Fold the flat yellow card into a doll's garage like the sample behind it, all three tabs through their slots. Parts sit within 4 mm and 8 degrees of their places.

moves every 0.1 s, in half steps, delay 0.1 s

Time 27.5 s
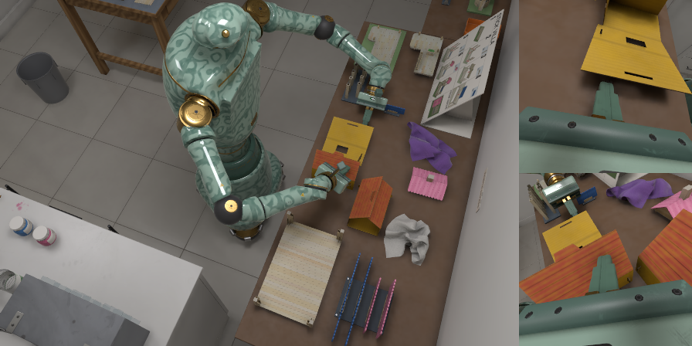C562 R549851439557553563574500433000e450806381 L572874491470561427408500538000e537823580

L477494446496500501500
L483474456494500502500
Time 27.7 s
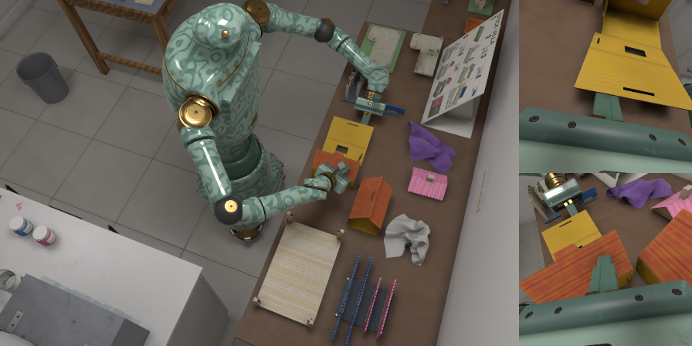C562 R549851439557553563574500433000e450806381 L570874487470561426408500538000e537824578

L488454468494500502500
L488440471494500502500
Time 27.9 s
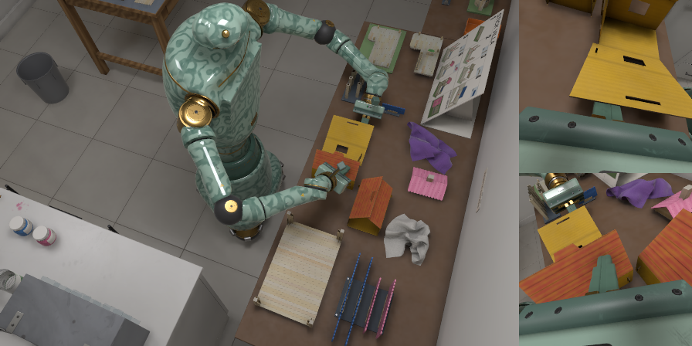C562 R549851439557553563574500433000e451806381 L568870482469559425408500538000e538824576

L484438466496500501500
L480442456494500502500
